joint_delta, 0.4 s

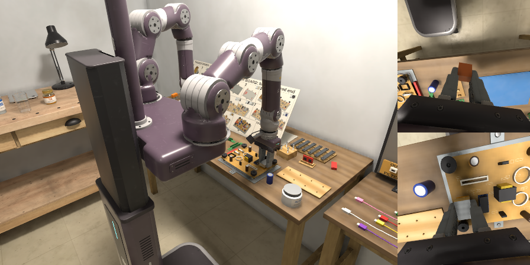R joints -11 66 4 104 2 8 9, 418 -118 42, -4 0 -100, -1 100 0, 28. L joints 14 18 55 107 40 1 -71, 299 249 113, -1 -1 -100, 29 96 -1, 25. Torso joints 801. Base. Camera -324 -693 678, 51 72 -47, 80 -60 -5

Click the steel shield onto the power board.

R501517503486502494497473 L499501499501500500500475 B500500500
